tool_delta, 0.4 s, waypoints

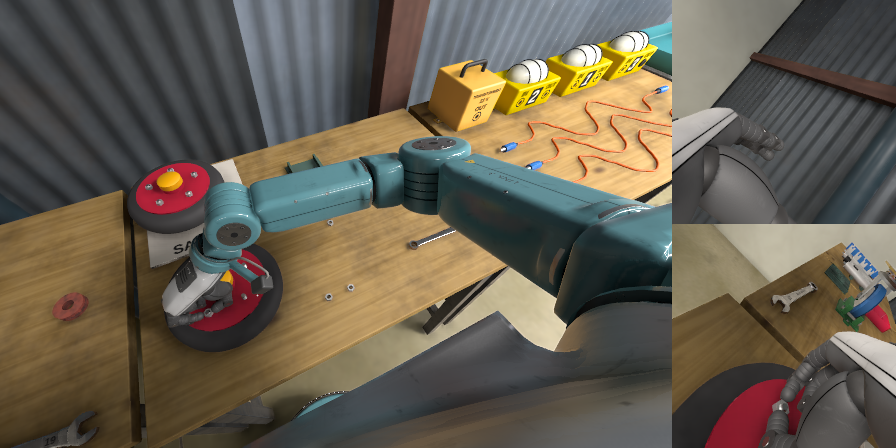R -220 482 160, 1 100 0, -88 1 -47, 4, tips 18 33 106, 18 62 108, 6 43 73. L -552 -97 72, -34 -2 94, 90 26 34, 96, tips 15 12 123, 21 -106 124, 4 -106 125. Base. Head -25 54. Camera 534, 0 81 59, 100 0 0

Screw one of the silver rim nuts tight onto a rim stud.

R500500499499500528496t500504499i500495498m500500500 L500500500 B500500500
